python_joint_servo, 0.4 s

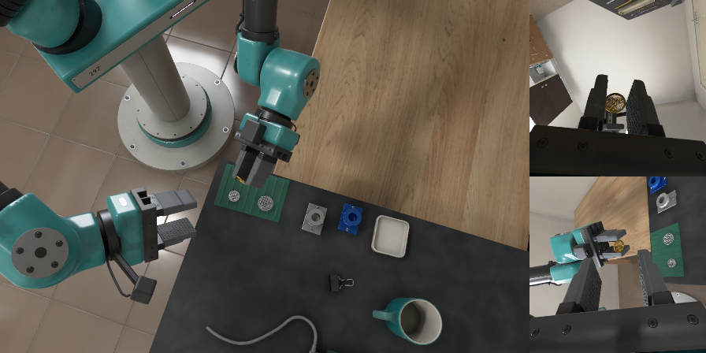R joints 4 32 83 51 58 131, 685 -201 268, 30 85 -44, 43 -53 -73, 43. L joints -16 44 111 -65 -39 -12, 684 -78 185, 39 -86 -33, 85 20 48, 24. Camera 841 -171 833, -21 17 -96, 65 76 -1
right.servo_j([0.067, 0.563, 1.445, 0.891, 1.016, 2.281])
right.gripper.move(0.043)
left.servo_j([-0.278, 0.777, 1.937, -1.133, -0.673, -0.217])
left.gripper.move(0.024)

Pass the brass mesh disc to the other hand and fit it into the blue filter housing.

right.servo_j([0.099, 0.638, 1.409, 1.108, 1.136, 2.243])
left.servo_j([-0.257, 0.809, 1.904, -1.143, -0.911, -0.062])
left.gripper.move(0.022)
